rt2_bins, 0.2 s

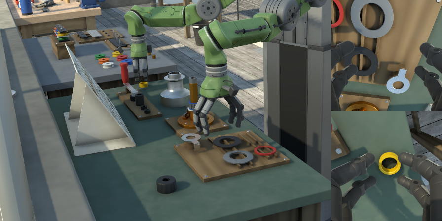R 311 -495 43, 0 0 -100, -62 -79 1, 30, tips 18 -23 147, 18 23 147, -18 23 147, -18 -24 147. L 575 270 110, 0 0 -100, 98 -18 0, 87, tips 19 52 146, 18 -52 147, -18 -52 147, -18 51 147. Base. Camera 1532 1339 686, -55 -76 -34, -79 61 -7

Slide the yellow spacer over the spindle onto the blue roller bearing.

0 126 128 126 128 128 128 194 128 128 128 128 128 128 128 128 128 128 128 128 128 128 128 128 128 128 78 128 128 128 128 128 128 128 128 128 128 128 128 128 128 128
